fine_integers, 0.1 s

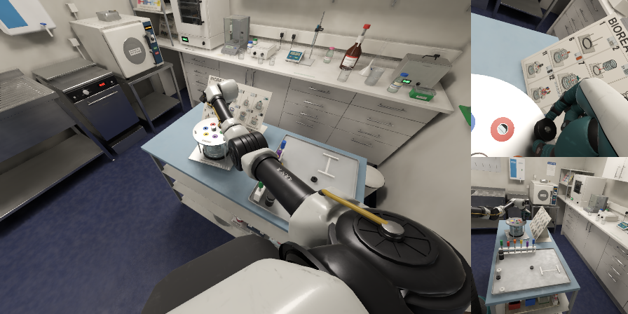R 726 -257 183, -1 0 -100, 100 -8 -1, 16, tips 17 26 124, 15 71 126, 6 44 69, -10 42 62, -22 41 56. Base. Head -25 50. Camera 64 -36 688, 58 -27 -77, -42 -91 0
72635,-25720,18258,-23048,-21228,24,1600,1680,2644,12415,1455,7052,12559,641,4436,6911,-995,4193,6192,-2173,4056,5593,0,0,0,-4368,8714

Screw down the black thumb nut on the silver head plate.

72630,-25724,18250,-23050,-21219,33,1754,680,2544,12415,2355,7052,12559,637,4436,6833,-999,4193,6210,-2103,4064,5511,-5,-4,0,-4347,8715
